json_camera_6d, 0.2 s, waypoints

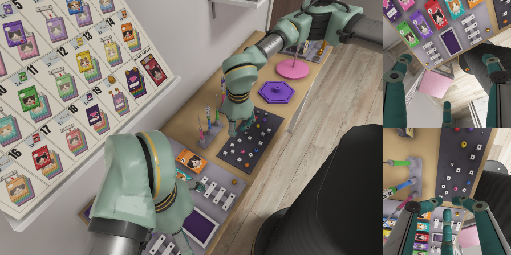R 151 2 699, 14 60 79, 53 63 -57, 21, tips 0 -18 147, 17 9 146, -16 9 147. L -29 188 424, 14 60 78, 59 -69 42, 142, tips 0 82 147, 71 -41 147, -71 -41 147. Camera 699, -14 -60 -79
{"right": {"position": [0.151, 0.002, 0.699], "rotation": [0.838, -0.494, 0.231, 0.528, 0.629, -0.571], "gripper": 0.021, "thumb": [0.000, -0.018, 0.147], "index": [0.017, 0.009, 0.146], "middle": [-0.016, 0.009, 0.147]}, "left": {"position": [-0.029, 0.188, 0.424], "rotation": [-0.792, -0.407, 0.455, 0.594, -0.685, 0.422], "gripper": 0.142, "thumb": [0.000, 0.082, 0.147], "index": [0.071, -0.041, 0.147], "middle": [-0.071, -0.041, 0.147]}}

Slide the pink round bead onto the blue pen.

{"right": {"position": [0.181, 0.050, 0.730], "rotation": [0.698, -0.623, 0.354, 0.703, 0.501, -0.504], "gripper": 0.021, "thumb": [0.000, -0.019, 0.147], "index": [0.017, 0.010, 0.146], "middle": [-0.016, 0.010, 0.147]}, "left": {"position": [-0.029, 0.188, 0.424], "rotation": [-0.791, -0.408, 0.455, 0.595, -0.684, 0.422], "gripper": 0.142, "thumb": [0.000, 0.082, 0.147], "index": [0.071, -0.041, 0.147], "middle": [-0.071, -0.041, 0.147]}}
